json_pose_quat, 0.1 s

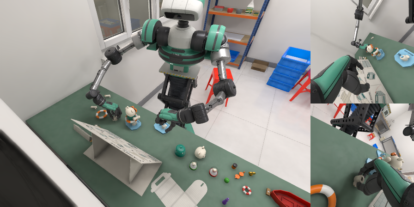R 463 -302 848, 21 15 -97, -59 81 0, 18, tips 15 29 124, 24 63 125, 6 62 125, -10 40 62, -21 40 55. L 555 82 1043, 20 -32 -92, 32 91 -25, 31, tips 15 -15 124, 15 -78 126, 6 -44 74, -10 -40 66, -22 -39 59. Base. Camera 983 248 1619, -66 -31 -68, -40 92 -2
{"right": {"position": [0.463, -0.302, 0.848], "rotation": [0.125, -0.307, 0.943, 0.039], "gripper": 0.018, "thumb": [0.015, 0.029, 0.124], "index": [0.024, 0.063, 0.125], "middle": [0.006, 0.062, 0.125], "ring": [-0.010, 0.040, 0.062], "little": [-0.021, 0.040, 0.055]}, "left": {"position": [0.555, 0.082, 1.043], "rotation": [0.125, 0.144, 0.970, -0.149], "gripper": 0.031, "thumb": [0.015, -0.015, 0.124], "index": [0.015, -0.078, 0.126], "middle": [0.006, -0.044, 0.074], "ring": [-0.010, -0.040, 0.066], "little": [-0.022, -0.039, 0.059]}, "base": [0.000, 0.000, 0.000]}

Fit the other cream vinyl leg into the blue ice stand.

{"right": {"gripper": 0.003, "thumb": [0.017, 0.048, 0.118], "index": [0.022, 0.052, 0.122], "middle": [0.005, 0.053, 0.121], "ring": [-0.010, 0.040, 0.059], "little": [-0.021, 0.040, 0.054]}, "left": {"middle": [0.006, -0.044, 0.073], "little": [-0.021, -0.039, 0.059]}}
